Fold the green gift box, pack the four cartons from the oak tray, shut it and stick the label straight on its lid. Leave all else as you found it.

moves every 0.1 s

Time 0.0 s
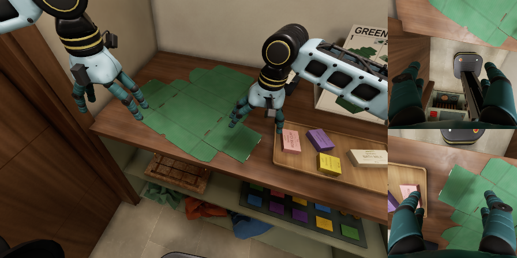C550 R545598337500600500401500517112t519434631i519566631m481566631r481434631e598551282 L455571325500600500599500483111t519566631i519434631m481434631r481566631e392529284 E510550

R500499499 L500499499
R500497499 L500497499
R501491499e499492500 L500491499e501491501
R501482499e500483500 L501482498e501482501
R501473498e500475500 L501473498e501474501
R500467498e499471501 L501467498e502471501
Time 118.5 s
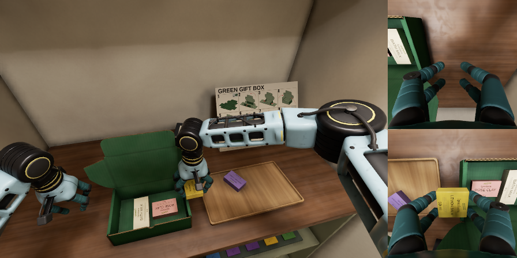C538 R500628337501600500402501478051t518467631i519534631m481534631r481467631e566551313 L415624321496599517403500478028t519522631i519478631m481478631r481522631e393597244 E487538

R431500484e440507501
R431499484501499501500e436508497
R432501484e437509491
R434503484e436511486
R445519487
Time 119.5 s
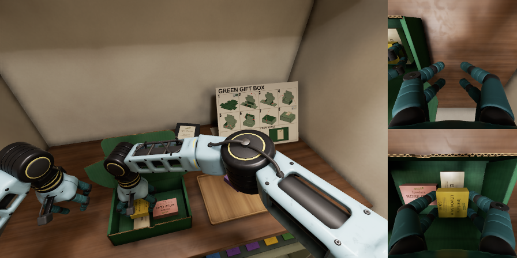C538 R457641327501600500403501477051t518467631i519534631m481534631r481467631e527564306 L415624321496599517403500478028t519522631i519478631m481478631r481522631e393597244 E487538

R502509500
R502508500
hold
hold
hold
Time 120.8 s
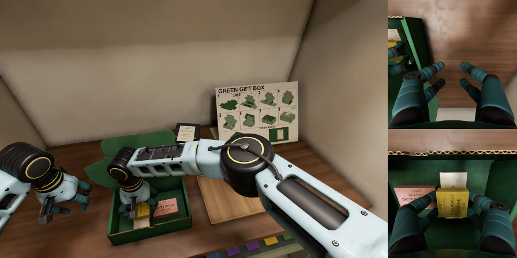C538 R457644328500600500403501477052t518467631i519535631m481535631r481466631e527566306 L415624321496599517403500478028t519522631i519478631m481478631r481522631e393597244 E487538

Rt500508499i500488498m500489498r500511498
Rt500503500i500496500m500496500r500504500
Rt500499500i500501500m500501500r500499500
Rt500497500i500503500m500503500r500497500
R501500500t500495500i500505500m500505500r500495500
Rt500483500i500516500m500516500r500484500
Rt500486500i500513500m500513500r500486500
R502499499
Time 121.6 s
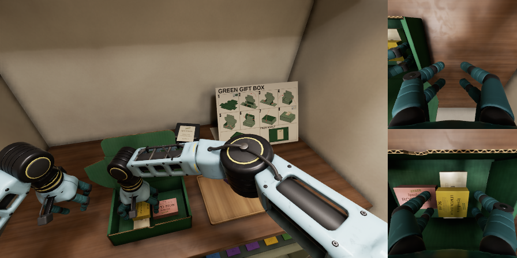C538 R457645328501600500403501477080t518451631i519548631m481548631r481453631e527566306 L415624321496599517403500478028t519522631i519478631m481478631r481522631e393597244 E487538

Rr500496500
hold
R501496499
R502477499
R506458500500499500500e512475507
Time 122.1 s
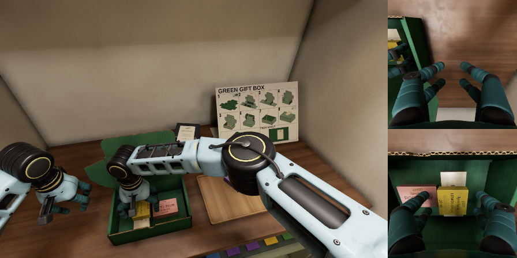C538 R457641328500600500403500477083t518450631i519550631m481549631r481450631e528565306 L415624320496599517403500478028t519522631i519478631m481478631r481522631e393597244 E487538

R522453503500498500500e526469514
R540461507500496500500e541473517
R555477510499495500500e554480516
R564489513499494500500e560486513
R567497513499493499500e558493509
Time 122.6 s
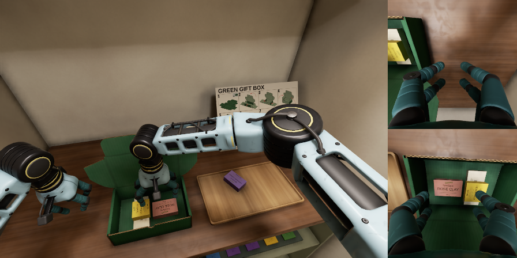C538 R473628331499600501404500472083t518450631i519550631m481549631r481450631e545554313 L415623321496599517403500478028t519522631i519478631m481478631r481522631e393597244 E487538

R568499513499493499500e560494504
R567499513499493499500e557496500
R568500513499494499500e556497496
R568500513499494499500e554497492
R568500513499494499500e553496488
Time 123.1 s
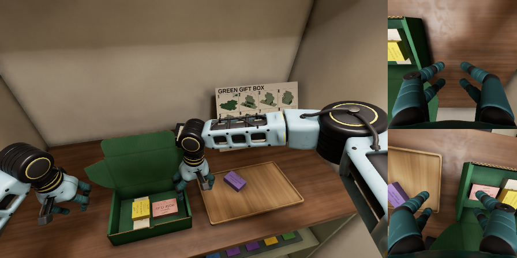C538 R500629337500600501407500462083t518450631i519550631m481549631r481450631e570552313 L415624320496599517403500478028t519522631i519478631m481478631r481522631e393597244 E487538

R567502515500492499500
R565504519500491499500
R560509527500488499500
R555514533499486499500
R552518539500483499500
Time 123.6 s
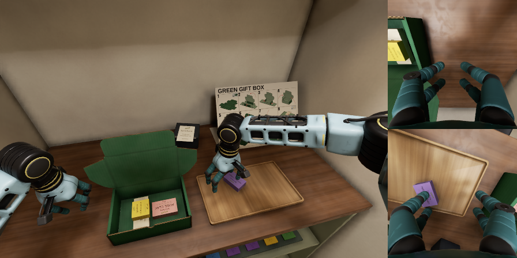C538 R529632349500600500415500447083t518450631i519550631m481549631r481450631e588553307 L415623321496598517403500478028t519522631i519478631m481478631r481522631e393597244 E487538

R548519540500483499500e506510497
R538515532501486500500e501506500
R526510522501490500500e498505502
R513505511
hold
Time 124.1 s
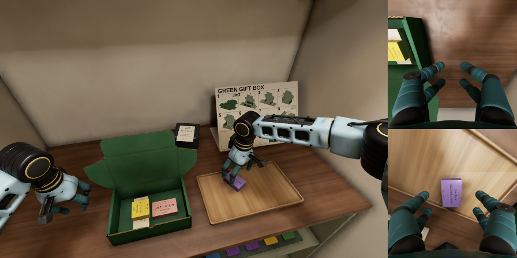C538 R541637360500600500425499434083t518450631i519550631m481549631r481450631e590556306 L415623320496598517403500478028t519522631i519478631m481478631r481522631e393597244 E487538

L500499499
hold
R500499499
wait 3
R499499498 L499500499
hold
hold
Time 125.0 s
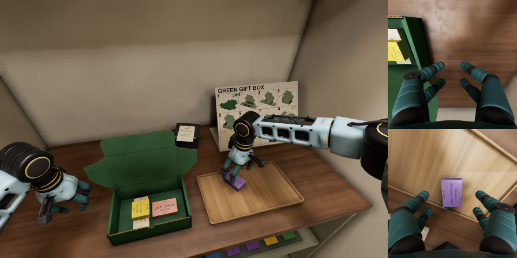C538 R541637360500600500425500434083t518450631i519550631m481549631r481450631e590556306 L414623321496599517403500478028t519522631i519478631m481478631r481522631e393597244 E487538

hold
hold
R500509499t500512500i500489500m500488500r500511500
R500518500i500488500
R500525500500501500500t500512500i500489500m500488500r500511500
R501526501t500512500i500489500m500488500r500511500
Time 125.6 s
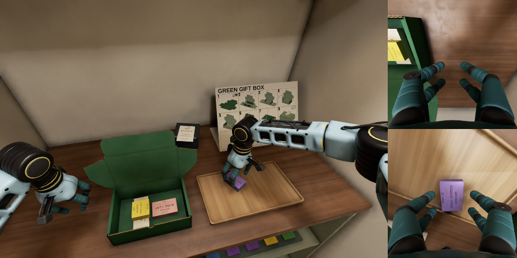C538 R541643360500600500425500434060t518463631i519539631m481538631r481461631e589558307 L414623321496599517403500478028t519522631i519478631m481478631r481522631e393597244 E487538

R501526500t500510500i500489500m500489500r500511500
R501525499t500505500i500495500m500495500r500505500
R500517499t500503500i500495500m500495500r500505500
Rt500504499i500495499m500495499r500505499
R500503499t500509498i500487497m500487497r500512497
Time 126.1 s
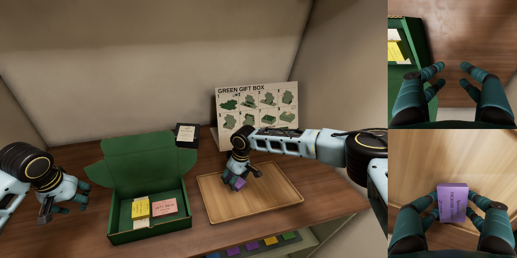C538 R541650361500600500425500434046t518470631i519532631m481531631r481469631e587563308 L414623321496598517403500478028t519522631i519478631m481478631r481522631e393597244 E487538

Rt500514497i500480495m500479495r500519495
Rt500514497i500480495m500479495r500519495
R500499499
R500489499
R499477498
R494464492500495500500e506481499
R487458486500489500500
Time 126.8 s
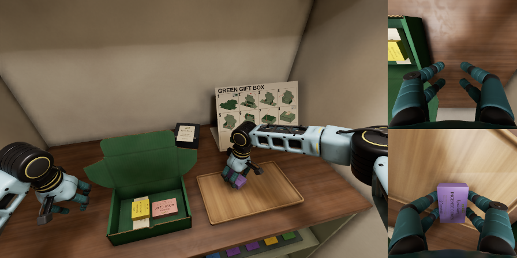C538 R541645360500600500425500433044t518471631i519531631m481530631r481470631e588560307 L414623320496599517403500478028t519522631i519478631m481478631r481522631e393597244 E487538

R480464479500482499500 L500499498
R475473475499478499500
R473482473499477500500
R472486473499476500500
R472487473500476500500
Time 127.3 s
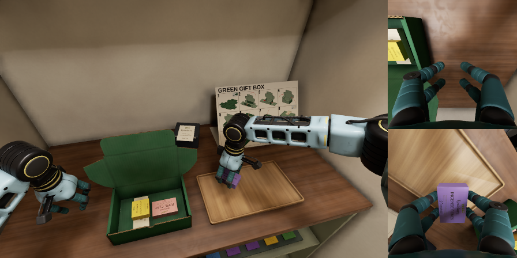C538 R531633350500600500448500415044t518471631i519531631m481530631r481470631e589553306 L414623321496599517403500478028t519522631i519478631m481478631r481522631e393597244 E487538

R470487474500476500500
R464489475500477500500
R457492476499477500500e474494511
R447495479499477500500
R440497483499478500500
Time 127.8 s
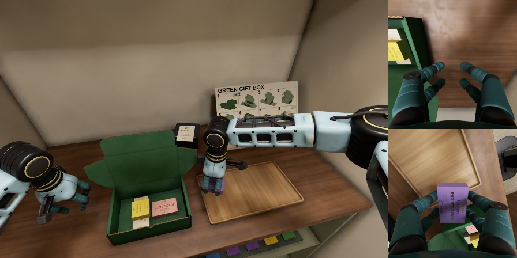C538 R517629341500600500477501403044t518471631i519531631m481530631r481470631e581552310 L414623321496599517403500478028t519522631i519478631m481478631r481522631e393597244 E487538

R435499485500479500500
R433499485500479501500e442505511
R432500485500479501500e442505506
R435504486500480501500e441507502
R446519488501483501500
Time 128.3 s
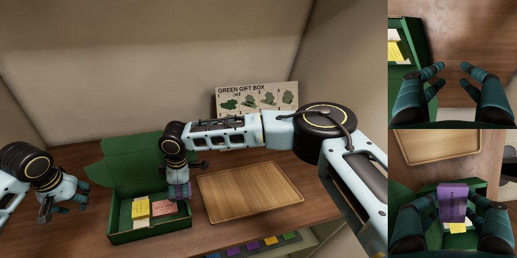C538 R487629334501600500512499401044t518471631i519531631m481530631r481470631e557553314 L415623320496598517403500478028t519522631i519478631m481478631r481522631e393597244 E487538

R461534491501488501500
R479538495501493501500
R492531498
R499520500
R501513500
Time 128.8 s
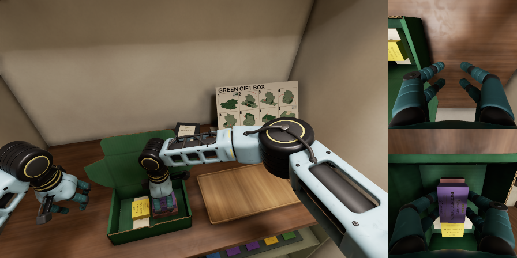C538 R476642332501600500523500403044t518471631i519531631m481530631r481470631e546561313 L415623320496599517403500478028t519522631i519478631m481478631r481522631e393597244 E487538

R502510500
R501508499
R501505499
hold
hold
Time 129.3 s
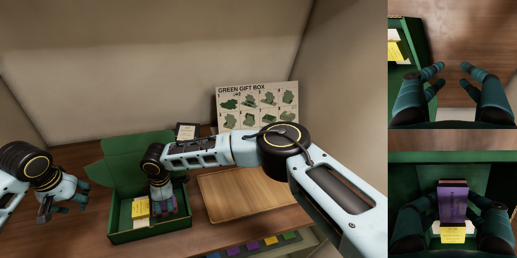C538 R476645332500600500523500403044t518471631i519531631m481530631r481470631e545563313 L415623321496599517403500478028t519522631i519478631m481478631r481522631e393597244 E487538

hold
hold
R502500500
R503500500 L502499499
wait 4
Rt500507499i500490498m500490498r500509498
Rt500499500i500500501m500500501r500499500
Rt500498500i500502500m500502500r500498500
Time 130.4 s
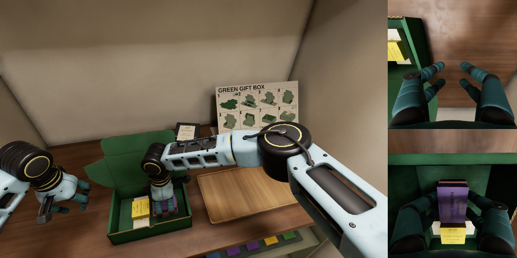C538 R476645333500600500523500403047t518469631i519532631m481531631r481468631e546563313 L415623321496598517403500478028t519522631i519478631m481478631r481522631e393597244 E487538

Rt500496500i500504500m500504500r500496500
Rt500492500i500508499m500508499r500492500
Rt500492500i500508500m500508500
Rt500495500i500504500m500505500r500495500
hold
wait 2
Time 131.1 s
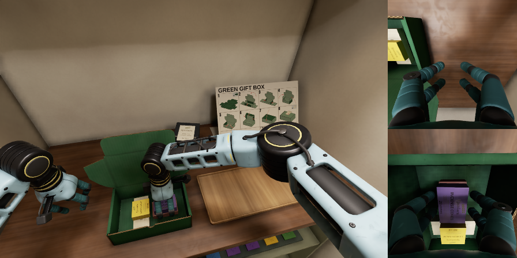C538 R476645332500600500523500403062t518461631i519539631m481539631r481461631e545563313 L415623320496599517403500478028t519522631i519478631m481478631r481522631e393597244 E487538

R501495499
R501488499
R501477499e503486501
R501466499
R501458499
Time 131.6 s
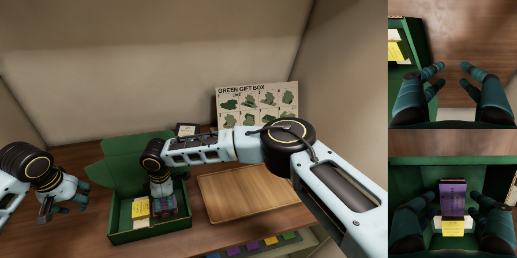C538 R476640332500600501523501403062t518461631i519539631m481539631r481461631e547560313 L415623320496599517403500478028t519522631i519478631m481478631r481522631e393597244 E487538

R501455499
R501462499
R501477499
hold
hold
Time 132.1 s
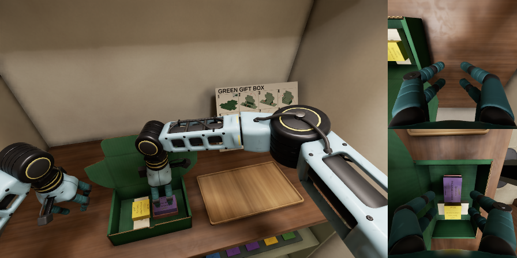C538 R476627332500600501523501403062t518461631i519539631m481539631r481461631e549554314 L415624321496599517403500478028t519522631i519478631m481478631r481522631e393597244 E487538

R501499499
hold
R502497499499500501500t500506500i500494500m500494500r500506500 L501499500500501499500
R505488498497502505500t500512500i500488500m500488500r500512500 L500498501501504495500e494496497
R510475496494504511500t500512500i500488500m500488500r500512500e529492502 L499497503503509490500e489491493
R516457494490507519500t500512500i500488500m500488500r500512500 L497497505505517482500
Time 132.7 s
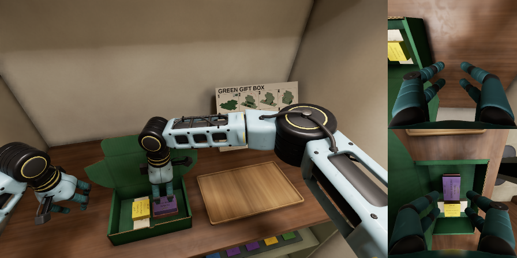C538 R477623332495600498521499402044t518471631i519531631m481531631r481469631e553553314 L415623321502598518402505482027t519522631i519478631m481479631r481522631e392596243 E487538

R521442491487510526500t500502499i500496499m500496499r500504499 L495496508507523475500
R525433490484511530500t500507499i500490498m500489498r500510498 L494494510508526471500
R526430491483512531500t500501500i500498500m500498500r500502500e570500485 L494492511510527470500m500499500
R524430494483512530500t500506499i500491498m500491498r500508498 L495487513513527472500
R519431501483511527500t500500501i500500501m500500501r500500501 L495480515518526474500
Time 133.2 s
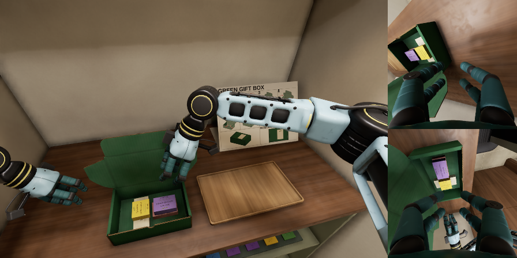C538 R485596328455588482508484402028t518478630i519522630m481521630r481478630e581551310 L413621326546586520412543520027t519522631i519478631m481478631r481522631e390595241 E487538

R509437517486509519500t500503499i500494499m500494499r500505499 L496468517525523479500
R498446536488507509500t500499501i500502501m500503501r500498501 L497459519531520484500
R488455552491504500500r500498501e454483515 L499458519534519490500
R481464559494502495500t500498501e433477517 L500463518535520494500
R477478556501498497500 L502478515532524499500
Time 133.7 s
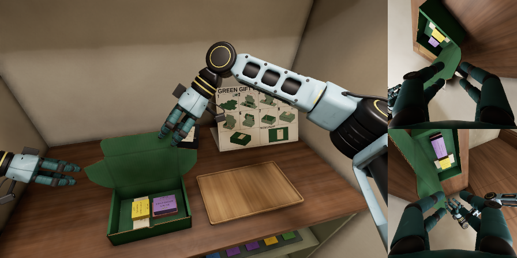C538 R485575341441577474502470405026t518479631i519521631m481521631r481479630e575548311 L412606333570564530434545560027t519522631i519478631m481478631r481522631e392594246 E487538

R477492547509494502500 L503492511528528504500
R482512526516490510500 L505506508524532508500
R488526506520487517500 L506513506521532511500
R495528495519488517500 L506513503516526510500
R499521493514491513500 L505509502511518508500
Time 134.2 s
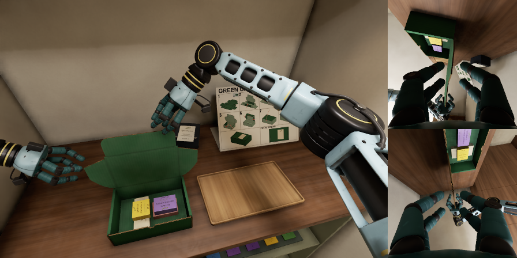C538 R477577354437575478516486402028t518478631i519521631m481522631r481478631e567551313 L414606338578559521466512593027t519522631i519478631m481478631r481522631e396590256 E487538

R500512495508496507500 L502504500506510504500
L501502499503504502500
hold
hold
L501499499
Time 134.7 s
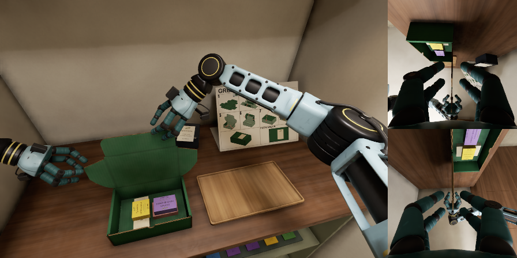C538 R476581353432571482522497403028t518478631i519521631m481522631r481478631e571555313 L414608338577561516477503597027t519522631i519478631m481478631r481522631e396589258 E487538

hold
R497503497t500505500i500496500m500496500r500505500 L506503500t500495500i500505500m500505500r500495500
R489511495e491502502 L515510502
R482518493t500505500i500496500m500496500e488505502 L523517503t500494500i500505500r500495500
R479522493t500505500i500496500m500496500r500505500e486506502 L527520504t500494500i500505500m500505500r500495500
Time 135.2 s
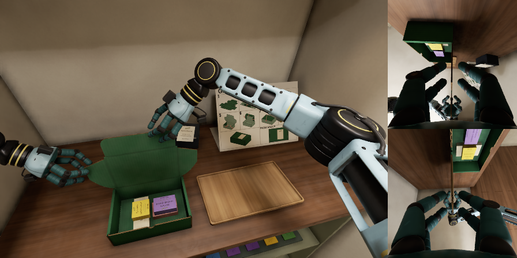C538 R473584352432571482523497403020t518482631i519518631m481519631r481482631e569555313 L418611339577561516477503597018t519517631i519482631m481482631r481518631e397591258 E487538

R483518494t500505500i500496500m500496500r500505500 L523518503t500494500i500505500m500505500r500495500
R490511496t500505500i500496500m500496500 L515510502t500494500i500505500r500495500
Rt500505500i500496500m500496500r500505500 L507504500t500494500i500505500m500505500r500495500
Rt500505500i500496500m500496500r500505500 Lt500494500i500505500m500505500r500495500
R501499497505500502500t500505500i500496500m500496500 Lt500494500i500505500r500495500
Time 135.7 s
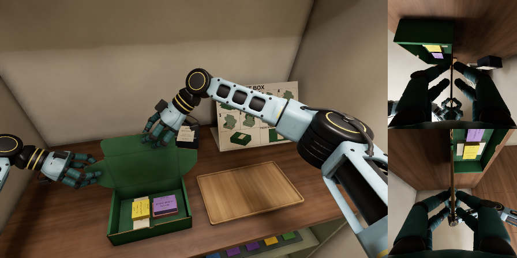C538 R468589351432571482522497403007t518490631i519513631m481513631r481489631e566557313 L424615340577561516477503597003t519508631i519489631m481488631r481511631e400594257 E487538

R502500494512500503500t500505500i500496500m500496500r500505500 Li500505500m500505500r500495500
R503500491519500505500t500505500i500496500m500496500r500505500 Lt500500499i500501500m500505500r500495500
R504501488523499505500t500501500i500496500m500496500r500505500 Lt500494497i500508496m500507497r500493497
R504501488524499506500i500501500m500498500r500499500 Lt500484492i500522488m500521489r500481489
R504503488524499506500t500510495i500486493m500488494r500514493 Lt500476486i500532478m500532478r500471479
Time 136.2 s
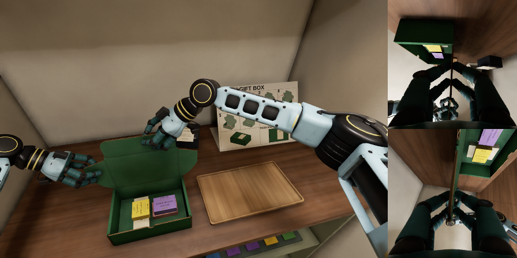C538 R469589349428569500522523405001t518493632i519511632m481508631r481491632e576557312 L424615340577561516477503597000t519506631i519492631m481490631r481505630e400594257 E487538

R503504489524500506500t500519489i500473484m500476485r500528482e525498492 Lt500475484i500534475m500535475r500470477
R503505489524500505500t500524484i500464475m500469477r500537473 Lr500471478
R503505489524500505500t500522486m500472480 Li500534476r500472479
R503506490524499505500
R503508491524499506500i500466477
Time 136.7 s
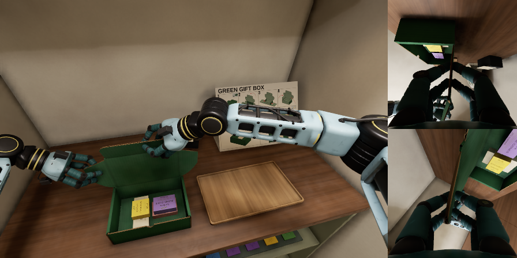C538 R469590346423560521519553417000t518497630i519510631m481504628r481491631e585556309 L424615340577561516478503597000t519505631i519492631m481491631r481504629e400594258 E487538

R503509491525499506500
R503510491525499505500
R503511492525500505500
R503511494524500505500
R502512495524500506500
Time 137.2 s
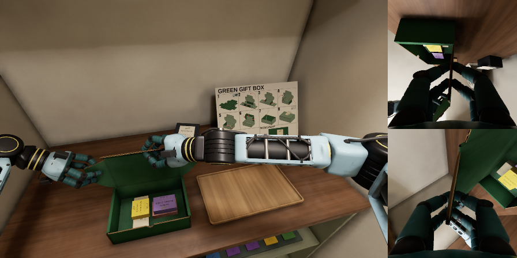C538 R470592342418543539514580442000t518496630i519509630m481504628r481492631e590566306 L424615340577561516477503597000t519505631i519492631m481491631r481504629e400594258 E487538

R502513496524500506500
R502513496525500506500
R502514497525501506500 Lt500477485m500534474r500472480
R502514498525501506500
R501514499524501506500
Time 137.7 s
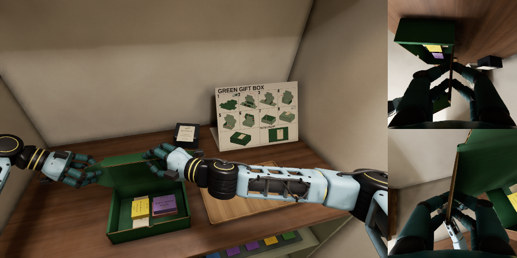C538 R470596340415517550506597477000t518496630i519508630m481504629r481492631e592584299 L424615340577561516477503597000t519505630i519492631m481491631r481504629e400594258 E487538

R501514500524500506500
R501514501524500506500
R501513501524500506500
R499512501525500507500
R499512502525501506500e435582405
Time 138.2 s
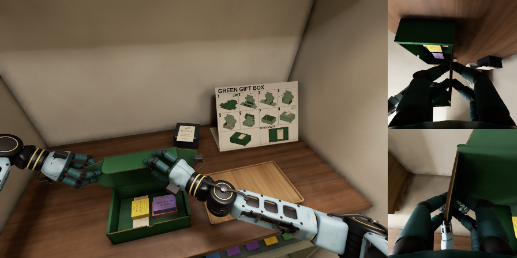C538 R470599340414490550496599513000t518496630i519509630m481504629r481492631e588606282 L423615340577562516477503597000t519505630i519492631m481492630r481504629e399594258 E487538

R502517504524502504500
R505520506523503504500
R504517504519503504500
R503511503512502504500
R503507503505502502500 Lt500477486i500534475r500473481
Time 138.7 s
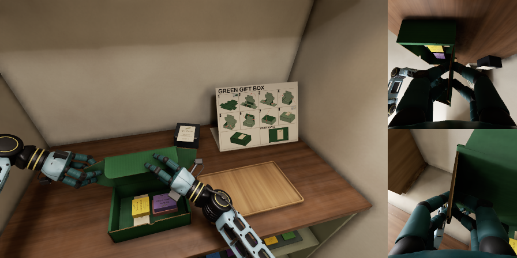C538 R470603341416470545490590543000t518496630i519508630m481504629r481492631e560625253 L424616341577561516477503597000t519505630i519492631m481491630r481504629e400594258 E487538

hold
hold
R503504501m500473482r500536474
R503504501498501500500t500517490i500474484m500479487r500529482
R503502500492501498500t500506497i500491496m500492496r500511495
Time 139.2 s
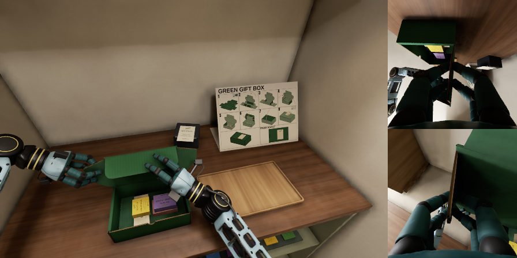C538 R470604341416469545490589544000t518495630i519508630m481505629r481492631e558625253 L424615341577561516477503597000t519505630i519492631m481492630r481504629e400594258 E487538

R504499499486501497500t500499500i500501500m500501500r500499500
R504496497482501496500t500497500i500503500m500503500r500497500
R504493495482500496500t500496500i500505500m500504500r500495500
R501489492484499498500t500485499i500515500m500516501r500487499
R507493495483500498500t500483499i500511500m500514501r500487498
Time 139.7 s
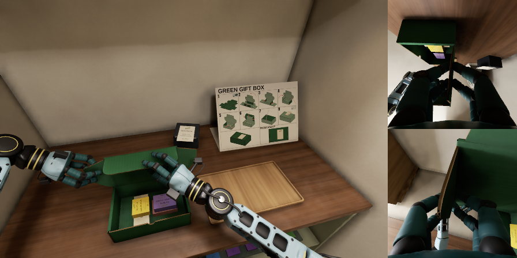C538 R470601339415484549494597522016t518484631i519517630m481514630r481481632e579618268 L424615340577562516477503597000t519505630i519492631m481492630r481504629e400594258 E487538

R513493496480501496500t500487500i500508501m500511502r500489498
R519491496472501492500t500497500m500505501r500493498
R521485492466500490500r500497499
R524480489462500489500i500501500r500500499
R527474489461500489500m500501500r500504501
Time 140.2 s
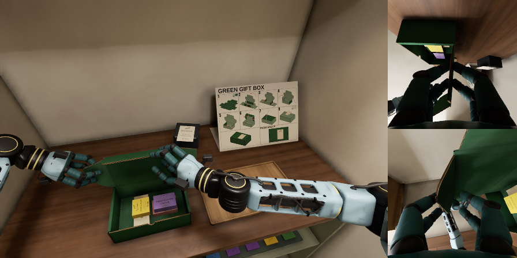C538 R478595337416515552504598479029t518477631i519522631m481521631r481472630e598585293 L424615340577561516477503597000t519505630i519492631m481492630r481504629e400594257 E487538

R530467490461499489500r500506501
R533469496463498490500
R538481507466498493500
R541493519469498495500e516461484 Lm500535474r500473482
R547502529470498497500e513485486 Le501499502
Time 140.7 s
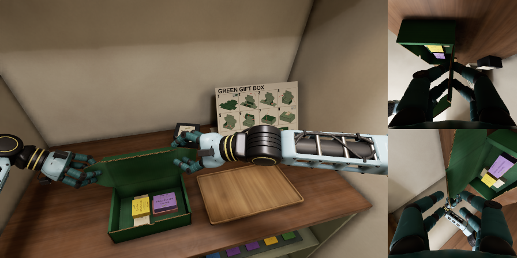C538 R494589339420548535515573433029t518477631i519522631m481522631r481478631e608555292 L424615340577561516477503597000t519505630i519492631m481492630r481504629e400594258 E487538

R550505534468497497500
R547509535466497498500
R539512534465497498500
R525517533465497498500
R513523532466497497500e462516536
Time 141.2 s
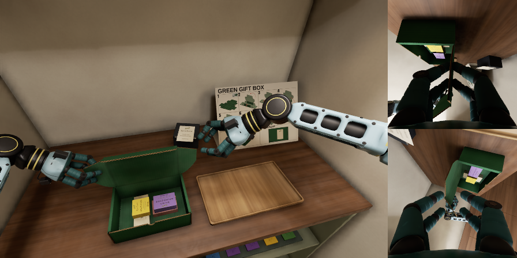C538 R511595353421561503520531407029t518477631i519522631m481522631r481478631e607556293 L423615340577562516477503597000t519505630i519492631m481492630r481504630e399594258 E487538

R498530527467497496500e453524538
R486536522470498496500e446532536
R480534512478499497500e453529527
R480526503e468523516
R486515498e484516506
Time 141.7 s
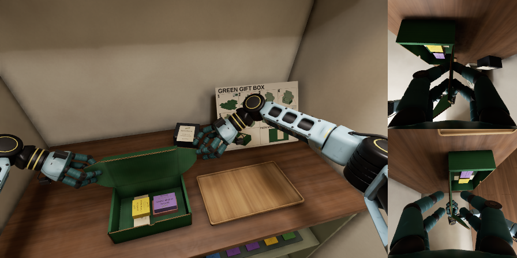C538 R507607359424562480524497403029t518477631i519522631m481522631r481478631e590567305 L424615340577561516477503597000t519505630i519492631m481492630r481504630e400594257 E487538

R492506497500501500500e493509502
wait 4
Li500535474m500535473r500474483
hold
L500499498
hold
hold
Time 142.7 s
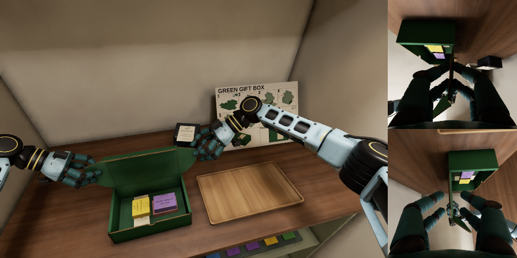C538 R505609359424562480523497403029t518477631i519522631m481522631r481478631e588569305 L424615340577561516477503597000t519505630i519492631m481492630r481504630e400594257 E487538

R492506498501500500500t500504500i500495500m500495500r500504500 L500499498502499500500
R485512497503499501500 L500499499503499501500
R479517497504499501500i500495500r500504500 L500499499504499501500
R479516497504499501500t500504500i500495500m500495500r500504500 L500499499504499501500
R484511497503499501500t500504500i500495500m500495500r500504500
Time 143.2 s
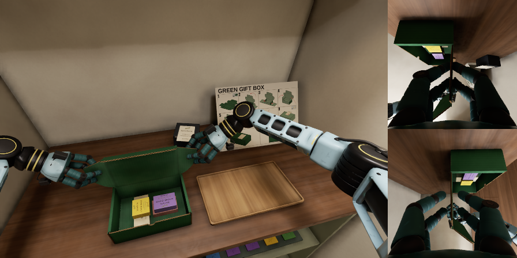C538 R499614359423562481524501403019t518482631i519517631m481517631r481482631e585571306 L424615340576562519476499597000t519505630i519492631m481492630r481505630e399595256 E487538

R492505498i500495500m500495500r500504500
Rt500504500i500495500m500495500r500504500
R501500498501501500500t500504500i500495500m500495500r500504500 L501499498501498500500
R502500495500508500500i500495500m500495500r500504500 L502499496501492500500
R502500492500516500500t500504500i500495500m500495500r500504500 L503499492501484500500
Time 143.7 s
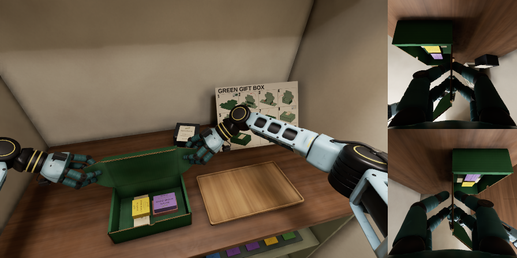C538 R497616358423562484523502403006t518488631i519510631m481510631r481488631e585572306 L424615340576561523473498596000t519505630i519492631m481492630r481505630e399596253 E487538

R502500489500522500500t500504500i500495500m500495500r500504500e531493485 L504499489501479500500
R502499488501524501500i500496500m500496500r500504500 L505499488501476499500
R501499488501524501500t500499500i500499500m500499500r500499500 L506499489501476499500
R500500488500524501500t500509496i500487493m500486493r500513494 L506500490501476499500
R499500488500524501500t500518490i500475484m500473483r500525485 L507500491500476499500
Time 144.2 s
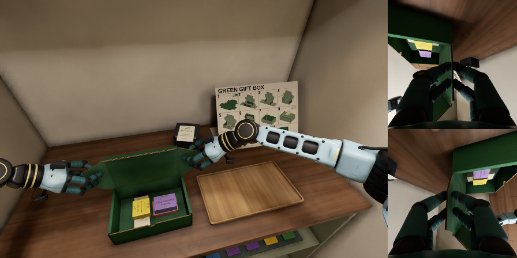C538 R497616356422562508492503400002t518488631i519506631m481507632r481490631e598568300 L425615337565561545446497584000t519505631i519493630m481492630r481505630e396604238 E487538

R498500488500524501500t500525485i500468476m500466475r500533477 L508500491500476499500
R497500488500524502500i500471478 L508500492500475498500
R496500488499524502500 L509500492501476499500
R495500488499524502500t500523487 L509501493501476499500
R494500489500525502500 L510501494501476499500
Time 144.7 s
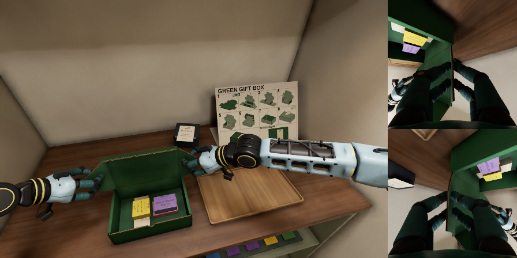C538 R496616352428561535459503409000t518490630i519503629m481505630r481492630e602564298 L427615334546560565420497560000t519505631i519493630m481492630r481505630e397608225 E487538

R493500490501525502500 L510501495501475498500
R493500491502525502500 L511501495502475498500e523518488
R492500492502525502500 L511501495503476499500e529520491
R492500493502525502500 L512502496503476499500
R491500493502526503500 L512502497503476499500
